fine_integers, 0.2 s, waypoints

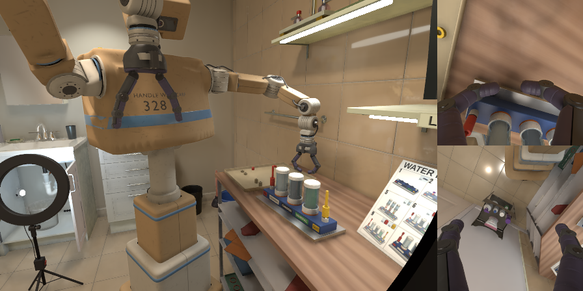R 293 -186 1235, 0 0 -100, 0 100 0, 126, tips 0 -74 146, 0 74 147. L 303 565 914, 0 0 -100, 100 1 0, 26, tips 0 22 130, 0 -21 130. Base. Camera 765 -442 1286, -70 68 -22, 70 71 -2
29320,-18596,123510,-13,-31394,-3,12610,0,-7440,14611,0,7366,14673,30293,56536,91443,-22085,-22321,57,2603,0,2156,13022,0,-2106,13028,0,0,0

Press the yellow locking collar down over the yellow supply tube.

29320,-18591,123513,-17,-31394,-11,12610,0,-7436,14613,0,7360,14675,27490,58203,90242,-20147,-24050,-68,2624,0,2151,13030,0,-2136,13041,-1,6,1
